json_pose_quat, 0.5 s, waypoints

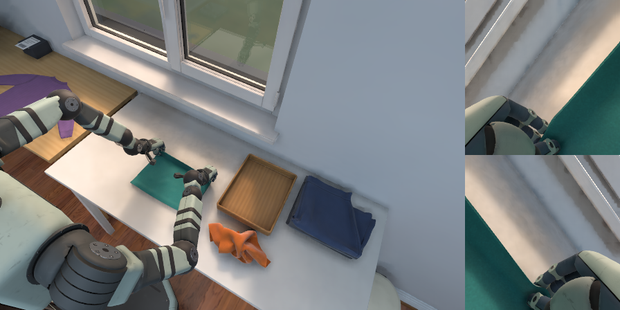R 598 -121 27, 11 -1 -99, 99 1 11, 0, tips 14 39 102, 18 50 105, 3 49 105, -11 44 102. L 595 138 29, 11 1 -99, -99 -1 -11, 1, tips 15 -37 103, 18 -51 106, 1 -49 105, -10 -42 102. Base. Camera 87 -461 1028, 55 25 -80, 50 -86 7
{"right": {"position": [0.598, -0.121, 0.027], "rotation": [0.041, 0.703, 0.709, 0.035], "gripper": 0.000, "thumb": [0.014, 0.039, 0.102], "index": [0.018, 0.050, 0.105], "middle": [0.003, 0.049, 0.105], "ring": [-0.011, 0.044, 0.102]}, "left": {"position": [0.595, 0.138, 0.029], "rotation": [0.042, -0.708, 0.704, -0.033], "gripper": 0.001, "thumb": [0.015, -0.037, 0.103], "index": [0.018, -0.051, 0.106], "middle": [0.001, -0.049, 0.105], "ring": [-0.010, -0.042, 0.102]}, "base": [0.000, 0.000, 0.000]}

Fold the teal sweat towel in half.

{"right": {"position": [0.600, -0.122, 0.025], "rotation": [0.038, 0.703, 0.709, 0.034], "thumb": [0.019, 0.071, 0.078], "index": [0.016, 0.024, 0.092], "middle": [0.004, 0.036, 0.098]}, "left": {"position": [0.597, 0.139, 0.028], "rotation": [0.042, -0.709, 0.703, -0.033], "gripper": 0.000, "thumb": [0.020, -0.072, 0.077], "index": [0.016, -0.022, 0.091], "middle": [0.004, -0.035, 0.098], "ring": [-0.010, -0.043, 0.102]}}
